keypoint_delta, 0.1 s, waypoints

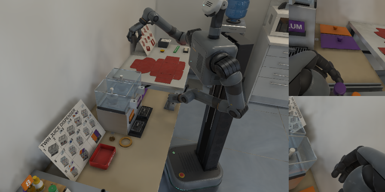R -69 610 1535, -9 100 -2, -93 -9 -34, 31, tips 16 23 123, 26 70 125, 6 71 124, -13 40 66. L 240 1009 1351, 20 69 69, 98 -10 -18, 6, tips 14 -30 123, 25 -61 124, 6 -44 68, -13 -40 60. Base. Camera 1115, 0 59 81, 100 -1 0

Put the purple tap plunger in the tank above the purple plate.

R500500499496499500504500502t500500500i500499500m500500500r500500500 L499498500495502499507501497t506477492i498522490m500500497r500499498 B500500500
